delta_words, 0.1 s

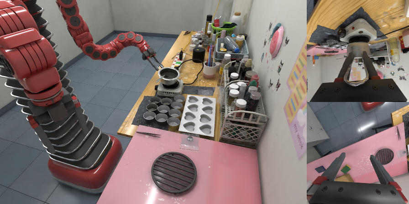R -241 379 333, 0 100 0, 74 0 68, 80. L 11 589 1088, 54 50 -68, 78 0 62, 32. Camera 706, -3 62 78, 100 5 0

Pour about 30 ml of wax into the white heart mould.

R right 0 L up 5 tipnear 1 close 32
